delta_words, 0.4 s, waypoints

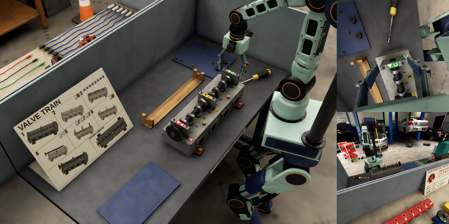R 289 984 1219, 0 100 -1, 80 0 -60, 96. Base. Camera 1140, 0 72 70, 100 0 0

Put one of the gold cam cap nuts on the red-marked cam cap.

R up 13 away 1 tipaway 0 B500500500
